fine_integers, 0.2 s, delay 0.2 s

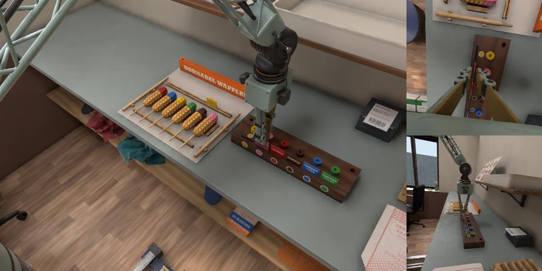R 856 -249 877, 0 0 -100, 100 1 0, 15. Camera 252 -576 1622, 48 47 -74, 65 -76 -7
85597,-24946,87725,22096,22300,7,1500

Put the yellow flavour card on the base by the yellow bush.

86869,-20022,90873,22107,22311,-1,1500
